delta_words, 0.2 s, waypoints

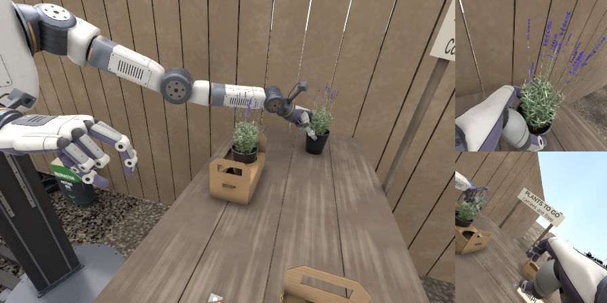R -176 208 299, 54 84 3, 84 -54 4, 46, tips 15 17 124, 24 78 125, 6 77 125, -10 40 66, -22 39 60. L 341 341 777, 62 70 -36, -50 0 -87, 80, tips 15 -2 124, 24 -96 125, 6 -96 125, -10 -40 66, -21 -39 59. Base. Camera 1241, 1 48 87, 100 -2 0

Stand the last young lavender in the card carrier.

R right 0 open 1t500500500i500500500m500500499r500500500l501500500 L right 0 close 17t500490500i500503501m500505500r500500500l501500499 B500500500
